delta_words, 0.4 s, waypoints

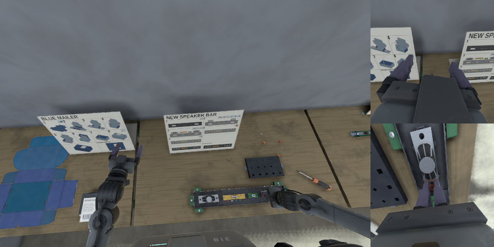R 481 903 -99, 0 100 0, 7 0 -100, 14. L -266 633 135, 0 46 89, 99 15 -8, 94. Base. Head -4 68. Camera 945, 0 93 38, 100 0 0

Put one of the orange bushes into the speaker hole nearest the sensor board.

R right 1 down 2 tipaway 0 close 4 L right 0 B500500500
